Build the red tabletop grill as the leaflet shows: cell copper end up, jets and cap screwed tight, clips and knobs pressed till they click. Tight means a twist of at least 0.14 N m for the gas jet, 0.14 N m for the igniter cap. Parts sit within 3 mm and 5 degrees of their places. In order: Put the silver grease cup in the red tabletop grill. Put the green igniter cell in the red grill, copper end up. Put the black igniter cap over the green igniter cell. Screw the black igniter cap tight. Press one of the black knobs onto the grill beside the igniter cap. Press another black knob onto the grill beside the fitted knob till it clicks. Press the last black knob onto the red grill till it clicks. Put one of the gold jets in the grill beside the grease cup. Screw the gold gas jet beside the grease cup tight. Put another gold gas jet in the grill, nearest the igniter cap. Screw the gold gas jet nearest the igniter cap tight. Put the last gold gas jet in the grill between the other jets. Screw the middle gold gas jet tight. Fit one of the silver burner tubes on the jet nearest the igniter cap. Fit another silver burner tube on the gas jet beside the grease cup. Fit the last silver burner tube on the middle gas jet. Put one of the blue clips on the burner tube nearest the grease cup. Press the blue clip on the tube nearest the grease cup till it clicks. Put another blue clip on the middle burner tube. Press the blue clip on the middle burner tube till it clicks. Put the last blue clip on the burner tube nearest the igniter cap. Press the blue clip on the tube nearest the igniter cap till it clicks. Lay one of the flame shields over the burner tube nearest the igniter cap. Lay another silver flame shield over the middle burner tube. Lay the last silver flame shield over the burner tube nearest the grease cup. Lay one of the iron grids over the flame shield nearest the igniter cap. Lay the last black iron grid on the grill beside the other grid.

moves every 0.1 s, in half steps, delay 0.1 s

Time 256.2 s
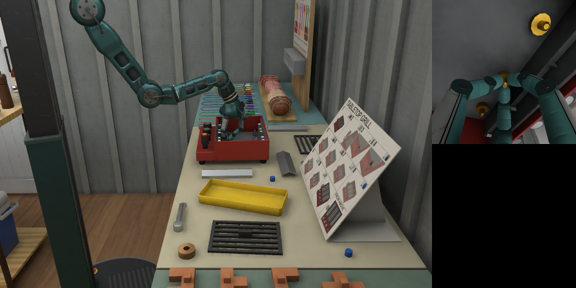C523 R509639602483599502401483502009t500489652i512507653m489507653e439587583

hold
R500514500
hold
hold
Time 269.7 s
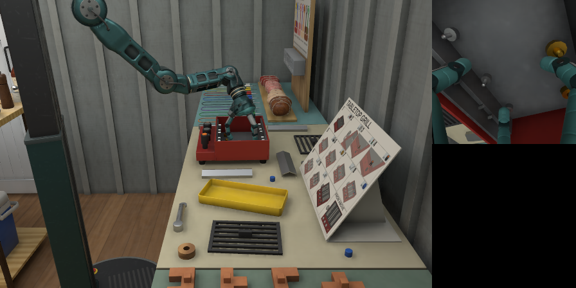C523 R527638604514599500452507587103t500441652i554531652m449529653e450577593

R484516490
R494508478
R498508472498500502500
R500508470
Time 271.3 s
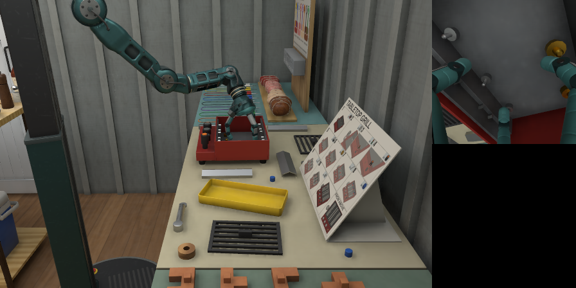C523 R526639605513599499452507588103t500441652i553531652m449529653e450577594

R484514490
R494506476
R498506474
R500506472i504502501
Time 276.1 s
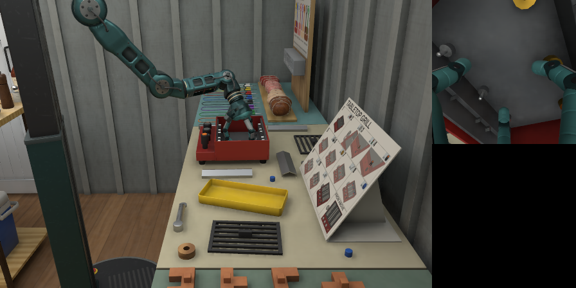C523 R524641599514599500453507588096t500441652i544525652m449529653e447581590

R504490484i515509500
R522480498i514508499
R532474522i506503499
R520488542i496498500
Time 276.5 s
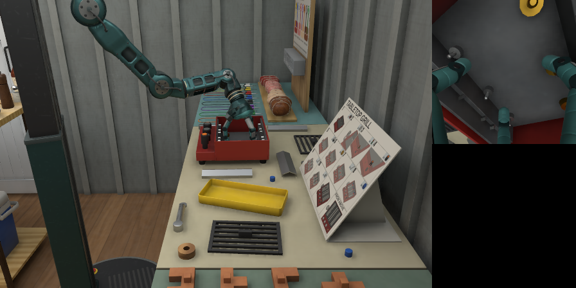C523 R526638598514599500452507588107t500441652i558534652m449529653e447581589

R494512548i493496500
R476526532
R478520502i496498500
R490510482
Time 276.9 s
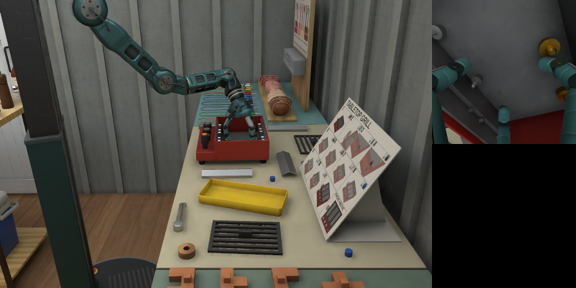C523 R525640606514599500452507588102t500441652i552530652m449529653e449578594

R498508476
R500508472
R498508474i506503500
R494506476i507504500
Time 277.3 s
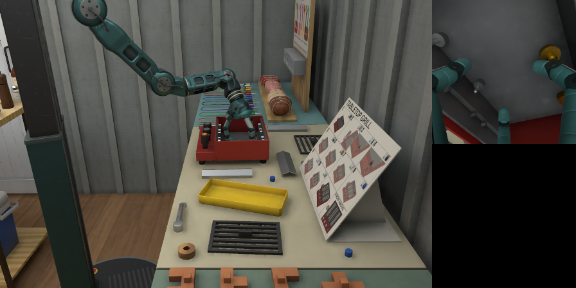C523 R525640603514599500453507588097t500441652i546526652m449529653e448579592

R488506478i509505500
R482508482i510506500
R480508488i511506500
R488502486i513508500
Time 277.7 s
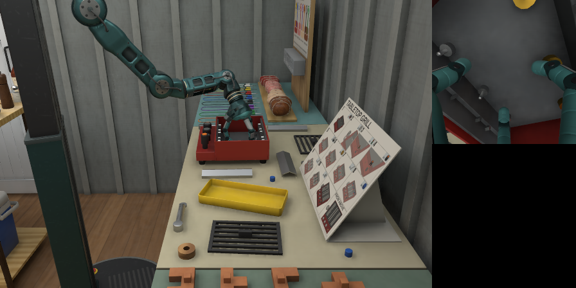C523 R524640599514599500453507588096t500441652i544525652m449529653e447581590

R504492482i515509500
R520482488i515509499
R530476506i505503499
R526480522i496497500
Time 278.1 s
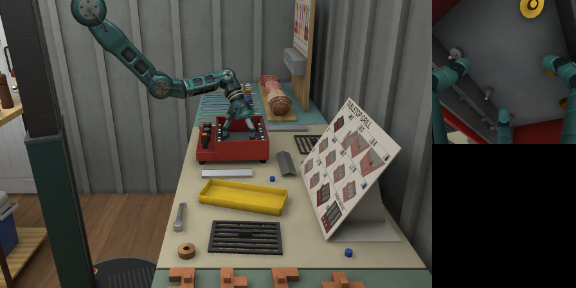C523 R526638597514599500452507588107t500441652i558534652m449529653e447581589

R516490532i493496500
R508498528
R502500516i497498500
hold
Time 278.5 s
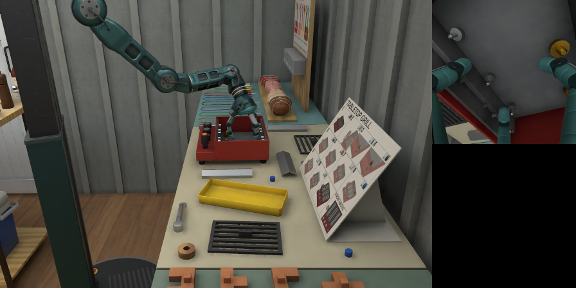C523 R529636603514599500452507588102t500441652i552530652m449529653e451576593

hold
hold
hold
R496500518
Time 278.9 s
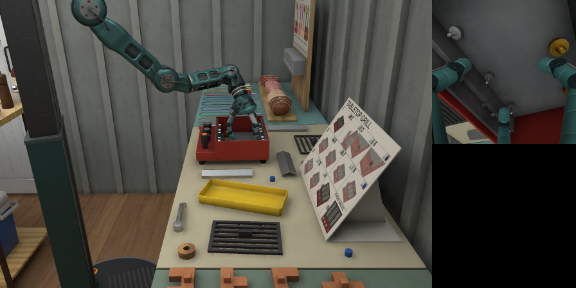C523 R529636603514599500452507588102t500441652i552530652m449529653e452576593

R488502532
R474510524
R462518506
R472522490
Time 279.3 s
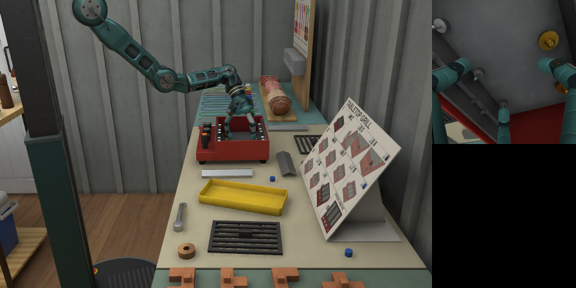C523 R524638607514599500452507588102t500441652i552530652m449529653e448579594

R490520484
R502518482
R504520478500500502500
R508522474
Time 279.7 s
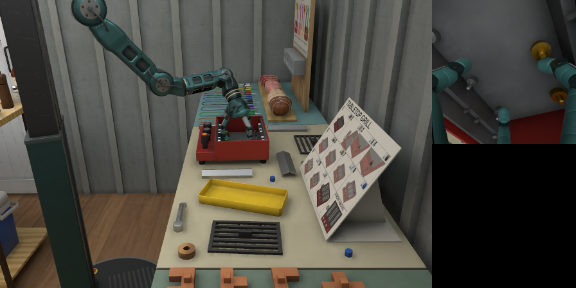C523 R523640606514599501453506588102t500441652i552530651m449529653e447580593

R514522472
R516522466i497498502
R516520464i495497503
R516520462i492495503
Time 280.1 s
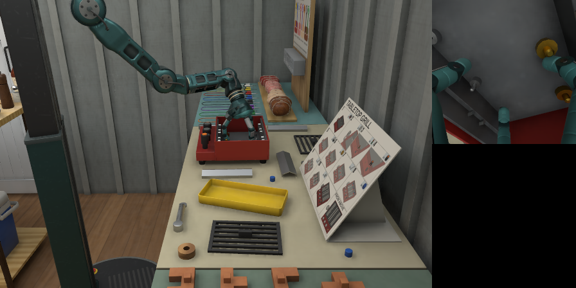C523 R525641605512599502455503589107t500441652i559534651m449529653e451576593

R516520460i489493503
Ri487492503
Ri494497502
R498508498
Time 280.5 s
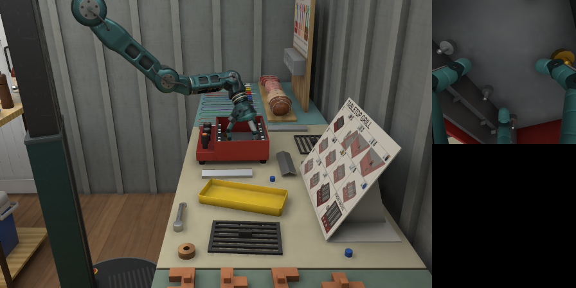C523 R528642599512599501454505589099t500441652i548528653m449529653e452576591

Ri498499501
R502508506498496496500i500500501
R508492502i502501500
R512474500i503502500
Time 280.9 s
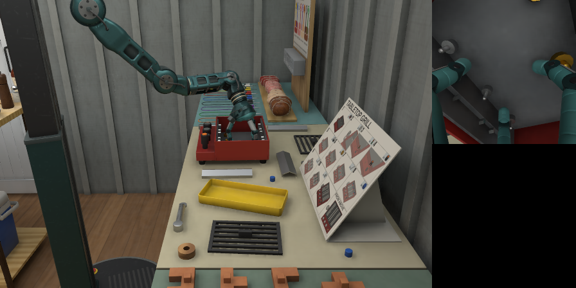C523 R527642600513599500452506588097t500441652i546526654m449529653e451577591

R510468508i504502499
R504474520i504502499
R500486516
hold
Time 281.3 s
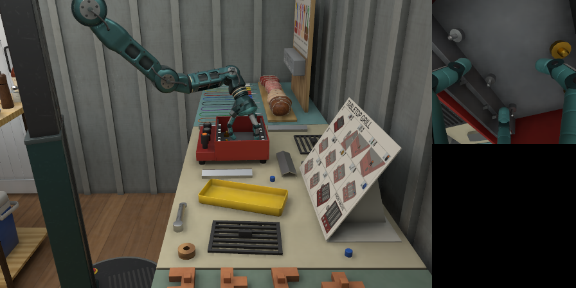C523 R529636602514599500452506587101t500441652i550529653m449529653e452576592

hold
hold
hold
hold
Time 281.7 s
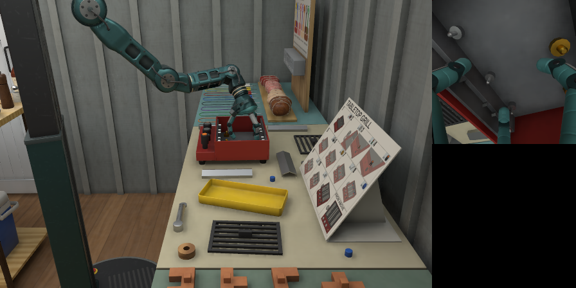C523 R529636602514599500452507587101t500441652i551529653m449529653e452576593

R494500520
R486502534
R472510526498502500500
R462518506
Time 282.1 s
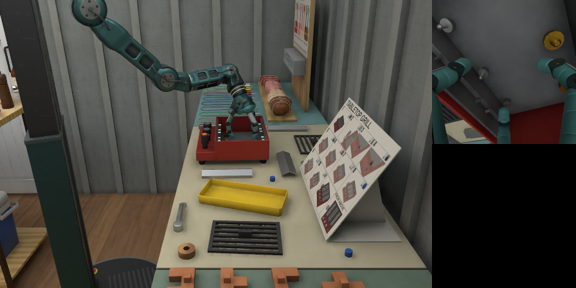C523 R527637607514599500452507587101t500441652i551529653m449529653e451576594

R472522492500500500500
R490520484
R502518482
R504520478
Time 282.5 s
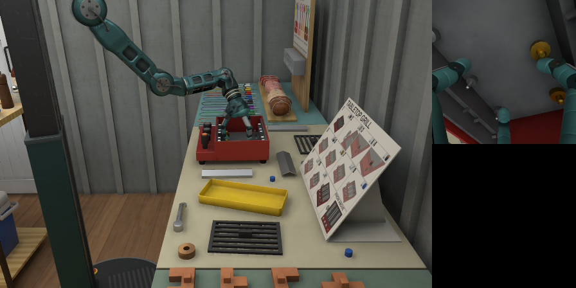C523 R523640606514599500453506588102t500441652i551530652m449529653e447579593

R508522474
R512522470
R512520466
R512520462i495497502
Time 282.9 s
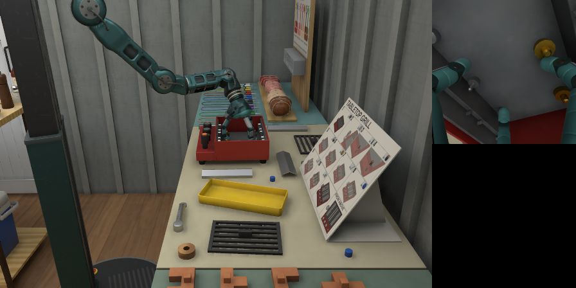C523 R525641606512599501455504589106t500441652i556533651m449529653e450577593

R512520460i493496502
R514518458494492496500i490494502
Ri487493502
Ri484491503
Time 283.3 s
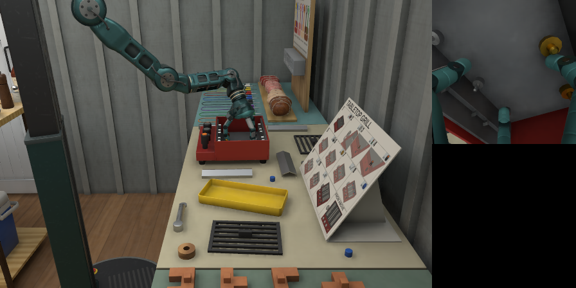C523 R526641605512599502457503590109t500441652i561535651m449529653e452576593

R504518462i482489503
Ri480488503
Ri478487503
Ri476486502
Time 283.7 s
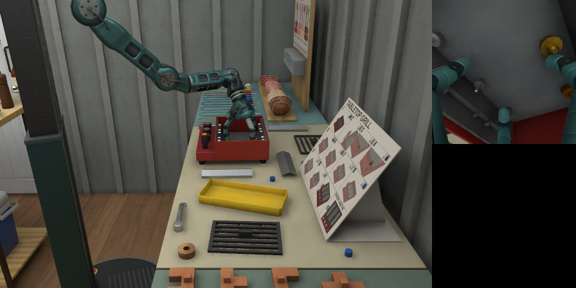C523 R526641605512599502459503591108t500441652i560535651m449529653e453575593

R508518464i475486502
R512518466i474485501
Ri473484501
Ri489494500
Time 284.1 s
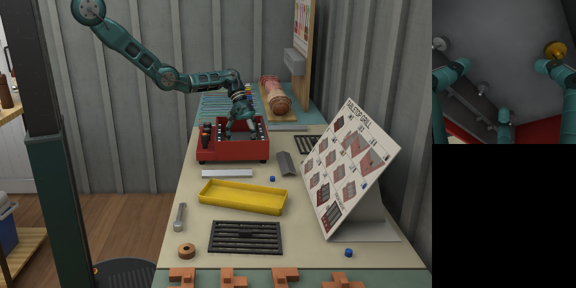C523 R527642601512599499457506590094t500441652i542524653m449529653e453575593

R502506500i505503501
Ri511507501
R496506510i514508501
R498506506i516509500
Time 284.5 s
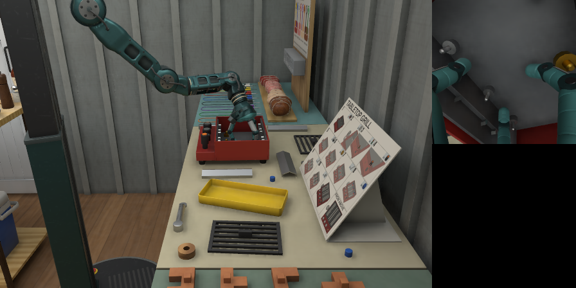C523 R528642600514599499453507588091t500441652i538522652m449529653e452576592

R500506500500498500500i516509500
R504494498i516509500
R508476498i515509500
R508468506i508505499
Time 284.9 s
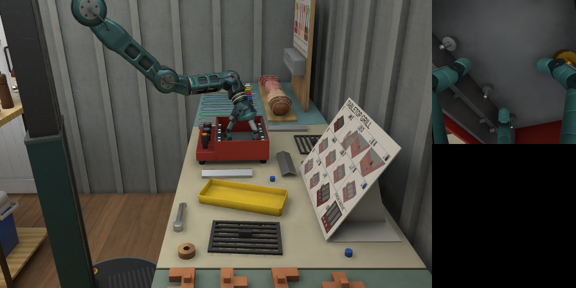C523 R528641600513599499452507588103t500441652i553531652m449529653e452576592

R502470516i498499500
R498484516i494497500
hold
Ri496498500
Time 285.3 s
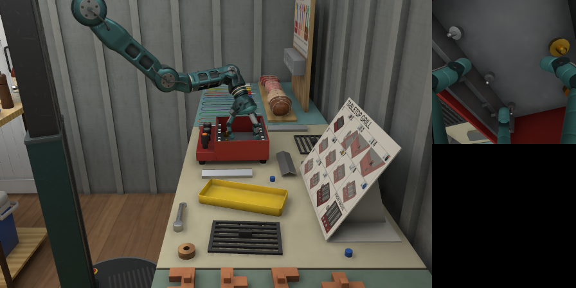C523 R529636603514599499452507588103t500441652i554531652m449529653e452576593

R500500500
hold
R496500512
R492500528
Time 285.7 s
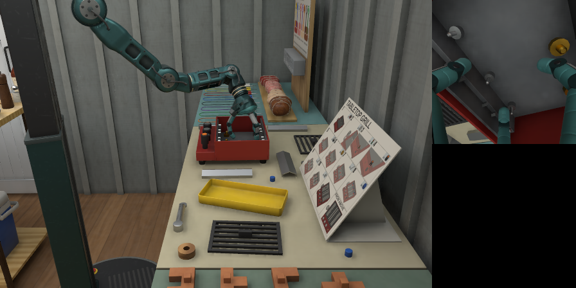C523 R529636603514599499452507588102t500441652i551530652m449529653e452576593

R480506526
R466516512
R468522496
R484520486
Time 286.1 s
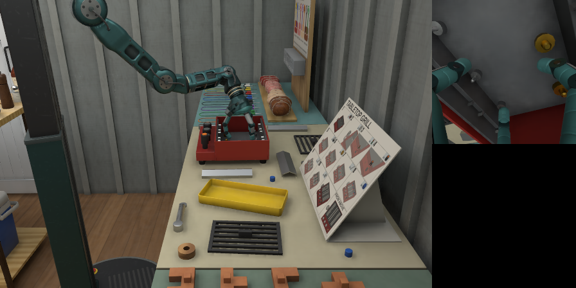C523 R524638607514599499452507588102t500441652i551530652m449529653e449578595

R498518482
R504520478500500500500
R506524474
R510522472i501501501
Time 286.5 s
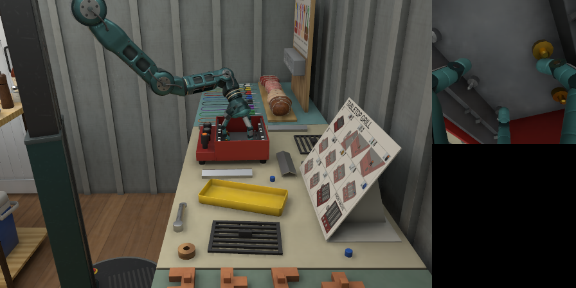C523 R524641606514599501453506588101t500441652i550529651m449529653e448579593

R510520468i501501502
R510518464
R508518462496496498500
R510518460i497498502
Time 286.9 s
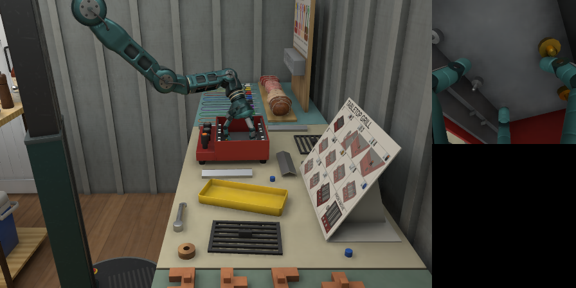C523 R526641605513599502455504589104t500441652i555532652m449529653e450577593

R508518462i495497502
hold
Ri496498501
R498510494
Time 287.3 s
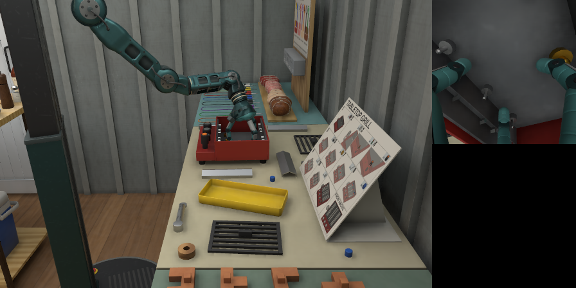C523 R527642599512599501455505589101t500441652i550529653m449530653e451577591

R498510504
R498510506
R500510506500496496500
R502496502i502501500
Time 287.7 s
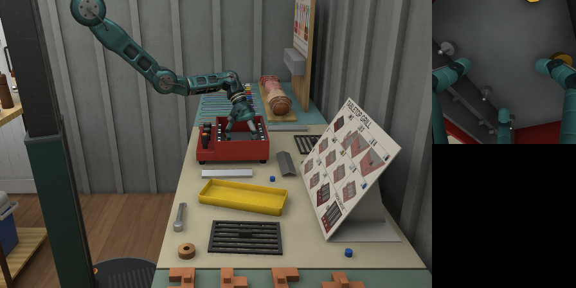C523 R527642600513599500453506588100t500441652i549528653m449530653e451577591

R504478498
R510470506i502501500
R512472518
R508482518
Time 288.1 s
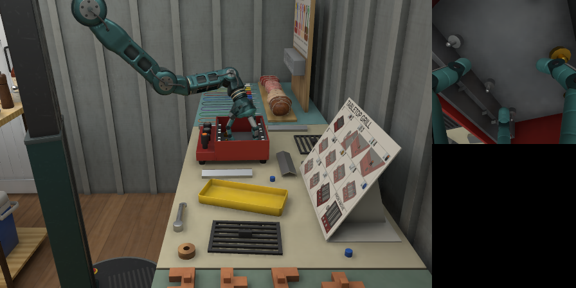C523 R528638601514599500452506588101t500441652i551529653m449530653e450578591

R504492510i500500499
hold
hold
R494502516498500502500
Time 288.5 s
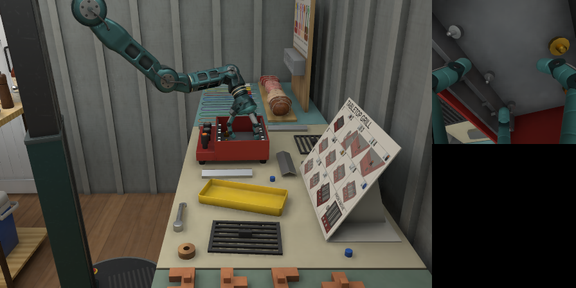C523 R529636603514599500452507588101t500441652i551529652m449530653e452576593

R486504532
R472510526
R462518506
R472522490
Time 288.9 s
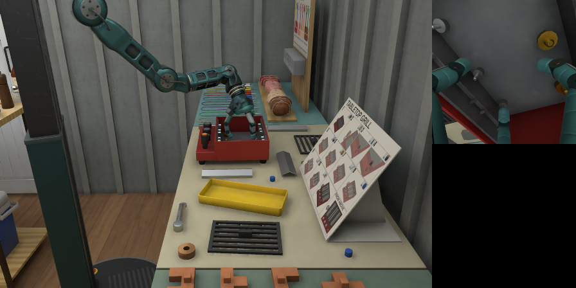C523 R525638607513599499452507588101t500441652i551529652m449530653e450576595

R490520484
R502518480
R504520476
R508522474
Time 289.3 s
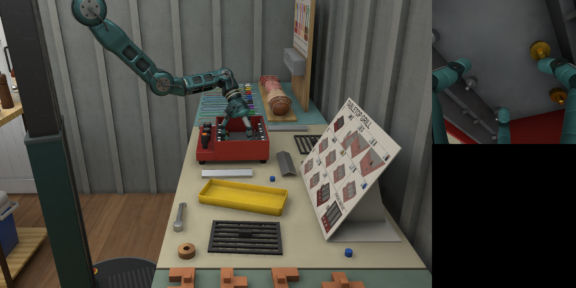C523 R523640606514599500453506588102t500441652i552530651m449530653e447579593

R514522470i499499502
R514522464
R512520462i495497503
R512522460i492495503
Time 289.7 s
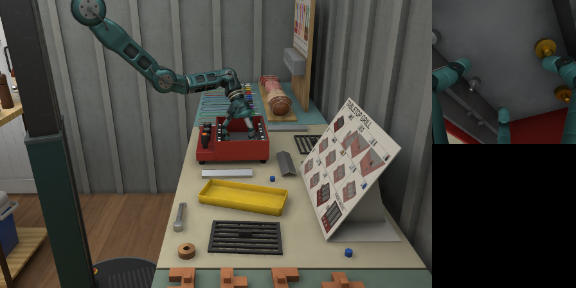C523 R525641605512599502455504589106t500441652i558533651m449530653e450577593

R514522458i490494503
R510522458i486492504
Ri483490504
R504522460492488494500i480489503
